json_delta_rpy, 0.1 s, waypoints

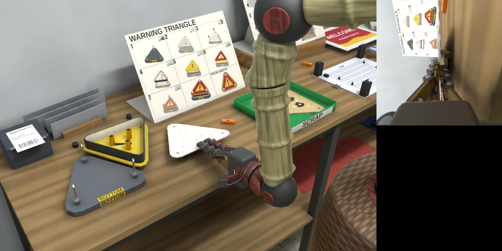R 548 114 43, 99 -1 -13, -13 0 -99, 2. Base. Camera -140 688 709, 67 -50 -55, -60 -80 -1

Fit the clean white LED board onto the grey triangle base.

{"arm": {"position": {"x": 1.0, "y": 1.6, "z": 54.2}, "rotation": {"roll": 0.1, "pitch": -0.2, "yaw": 0.0}, "grip": 0.00}, "base": {"forward": -0.1, "left": 0.3, "turn_left": 0.0}}
